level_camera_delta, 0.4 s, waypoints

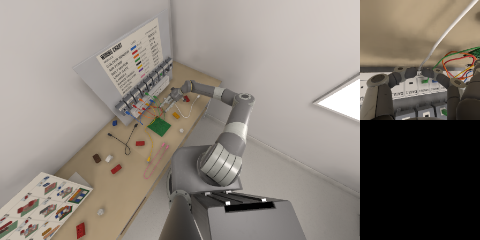R -116 871 675, -69 71 11, -28 -13 -95, 9, tips 0 -19 159, 30 126 156, 0 13 161, -30 126 155. Base. Head -4 62. Camera 924, 0 88 47, 100 0 0

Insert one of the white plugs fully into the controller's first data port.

R491450505502509500491t500510495i500500500m500485491r500499500 B500500500 E501500
